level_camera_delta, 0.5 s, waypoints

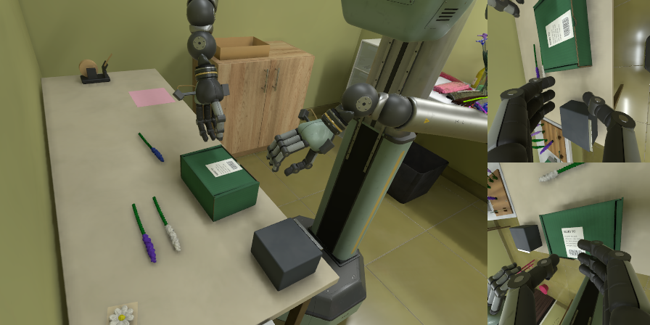R -36 425 703, 23 87 -44, -41 50 76, 29, tips 0 -24 145, 23 23 147, 0 22 147, -23 23 147. L 141 433 594, -62 78 -8, 75 62 25, 44, tips 0 32 145, 23 -30 147, 0 -30 147, -23 -30 146. Base. Camera 602, 6 59 81, 100 -10 0

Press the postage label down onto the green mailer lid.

R556537455500501500492t500504499i500497499m500497499r500496500 L500500499500500500501t500500500i500500500m500500500r500500500 B500500500
